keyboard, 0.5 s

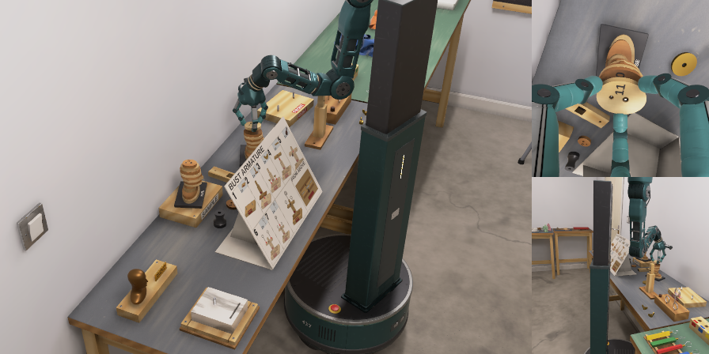R -43 1265 2080, 1 100 0, 95 -1 -32, 47, tips 0 -32 152, 28 16 152, -28 16 152. Base. Camera 1409, 0 58 81, 100 0 0

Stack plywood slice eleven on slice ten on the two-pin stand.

> f12 x14 thumb 0 -7 3 index 11 4 3 middle -11 6 4
